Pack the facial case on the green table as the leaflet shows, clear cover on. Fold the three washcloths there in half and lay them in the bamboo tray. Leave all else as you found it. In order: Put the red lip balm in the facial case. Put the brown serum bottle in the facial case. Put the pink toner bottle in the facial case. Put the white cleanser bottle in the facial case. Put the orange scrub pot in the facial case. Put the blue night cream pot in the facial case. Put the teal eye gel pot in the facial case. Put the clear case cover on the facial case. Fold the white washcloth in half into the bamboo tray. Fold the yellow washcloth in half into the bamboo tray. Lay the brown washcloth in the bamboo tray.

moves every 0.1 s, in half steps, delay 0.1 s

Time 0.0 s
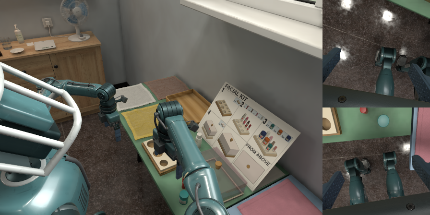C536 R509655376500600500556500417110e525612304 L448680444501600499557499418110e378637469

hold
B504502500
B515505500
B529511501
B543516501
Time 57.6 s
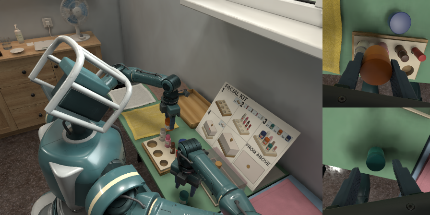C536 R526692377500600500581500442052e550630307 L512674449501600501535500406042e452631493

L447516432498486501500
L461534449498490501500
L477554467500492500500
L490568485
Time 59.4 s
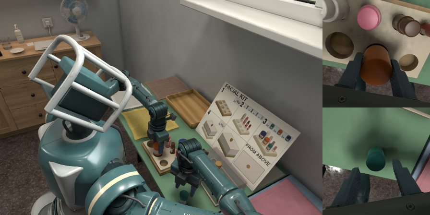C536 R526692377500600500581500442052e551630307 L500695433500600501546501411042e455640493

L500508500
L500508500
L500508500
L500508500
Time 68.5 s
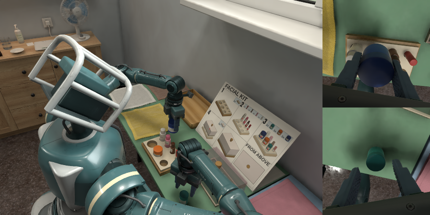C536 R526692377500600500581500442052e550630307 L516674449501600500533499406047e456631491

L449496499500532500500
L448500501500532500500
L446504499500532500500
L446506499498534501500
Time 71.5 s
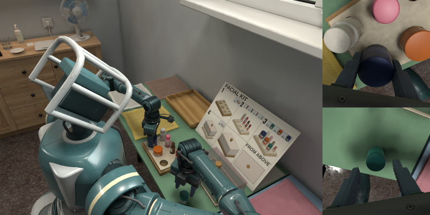C536 R526692377500600500581500442052e550630307 L493698448500600500474500404047e440645501

L500506500
L500508500
L500508500
L500506500
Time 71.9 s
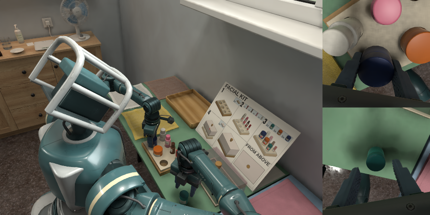C536 R526692377500600500581500442052e550630307 L493700448500600500474500404047e440646501

L500504500
hold
L500502500
L500504500
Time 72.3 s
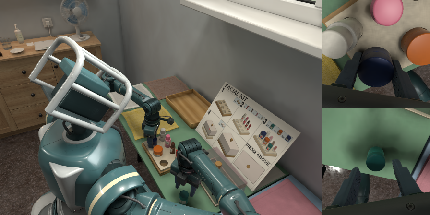C536 R526692377500600500581500442052e550630307 L493701448500600500474500404047e440647500

L500504500
L500504500
L500506500
L500500500
hold
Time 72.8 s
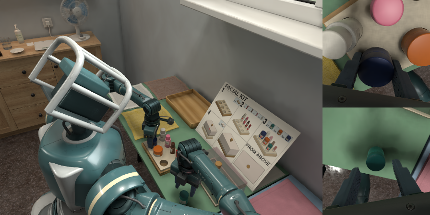C536 R526692377500600500581500442052e550630307 L493701448500600500474500404047e439647500

hold
hold
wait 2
L500500500500500500512
hold
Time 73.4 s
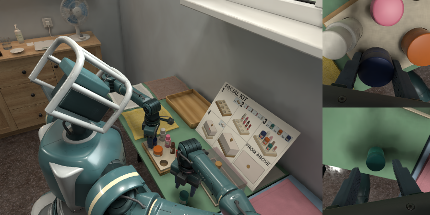C536 R526692377500600500581500442052e550630307 L493701448500600500474500404047e440647500

hold
hold
hold
hold
L500486500
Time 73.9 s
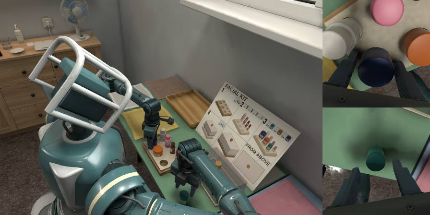C536 R526692377500600500581500442052e550630307 L493701448500600500474500404059e440647500

L500470500
L500450500
L497436503500504500500
L489426515500512500500
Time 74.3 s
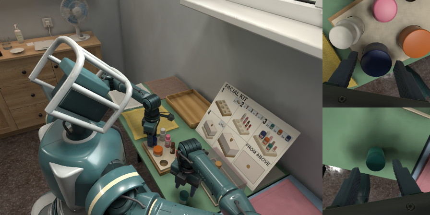C536 R526692377500600500581500442052e550630307 L493694448500600500473500404059e440644501

L479426531500520500500
L473442542500526500500
L470460548500530500497
L469474553501532502500
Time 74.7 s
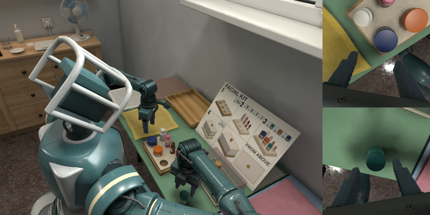C536 R526692377500600500581500442052e550630307 L488680455500600500459500409058e434638502

L472482556501532502500
L476486561498532501500
L477488565498532501497
L477490571500530500500
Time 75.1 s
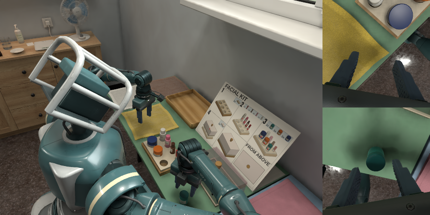C536 R526692377500600500581500442052e550630307 L483676467500600499439499421053e422638505

L479492574501530502500e444498503
L479494574501530502500
L482496571500528500497
L486498557500522500500
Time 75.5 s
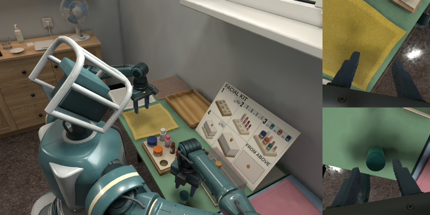C536 R526692377500600500581500442052e550630307 L478674482500600499424499436050e411639505

L491500542500516500500
L496500522
hold
L500500500503500500500
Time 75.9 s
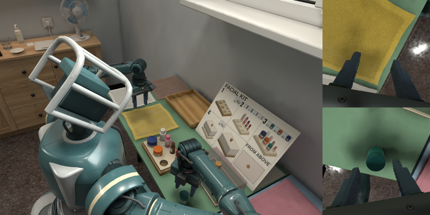C536 R526692377500600500581500442052e550630307 L477674489500600499418499443050e406640505

hold
hold
R500506500
R501516502
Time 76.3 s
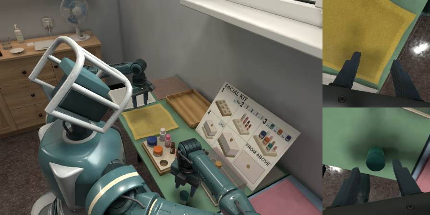C536 R526693377500600500581500442052e550630307 L477674489500600500418500443050e406640505

R500526503
R500534503
R500536500
R500536500
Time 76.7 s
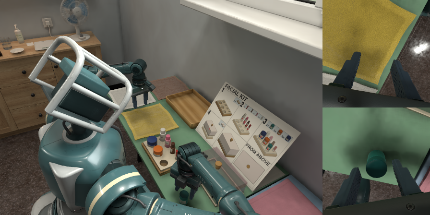C536 R526698378500600499581500442052e551632308 L477674489500600500418500443050e406640505

R500530500
R500522500
R500510500
hold
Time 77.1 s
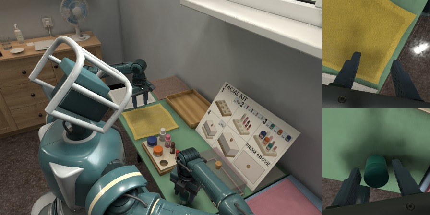C536 R526704377500600499581500442052e552635308 L477674489500600500418500443050e406640505

hold
R500500500500500500495
hold
R500500500500500500495
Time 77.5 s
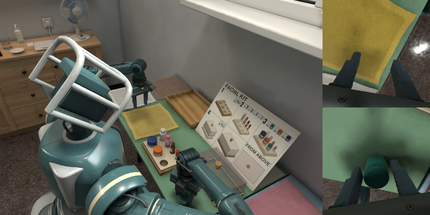C536 R526704377500600500581500442047e552635309 L477674489500600500418500443050e406640505

hold
R500500500500500500495
hold
R500500500500500500495
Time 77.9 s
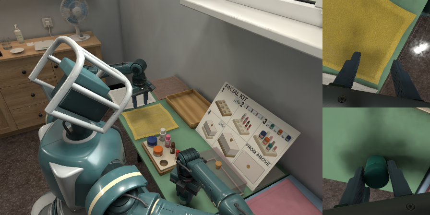C536 R526704377500600499581500442037e552635309 L477674489500600500418500443050e406640505

hold
R500500500500500500495
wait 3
R500482500
R498464501500502500500
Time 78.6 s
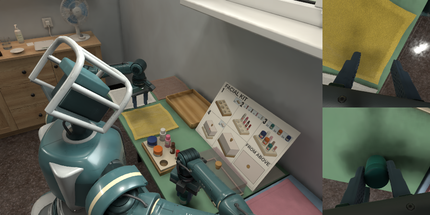C536 R526704377500600499581500442034e552635309 L477674489500600500418500443050e406640505

R495450507500508500500
R490446516500516500500e500466518
R483448536500524500500
R473456555500532500500
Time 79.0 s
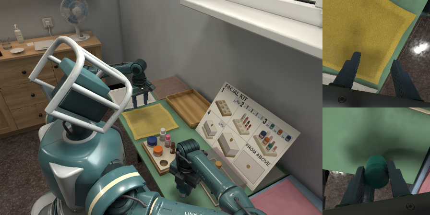C536 R525693380500600500576500435034e552631310 L477674489500600500418500443050e406640505

R470472566498534501500
R470488569500534500500
R468498570500534500500
R465502573500536500500e499482591
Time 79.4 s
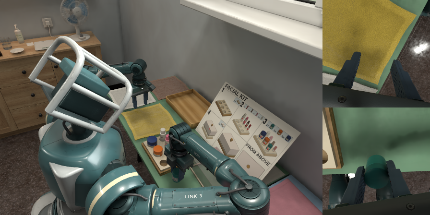C536 R518689393500600499559499419034e554625326 L477674489500600500418500443050e406640505

R465502576501536502500e491482593
R465504576503534500500
R468508570502530499500
R473512563500526500500
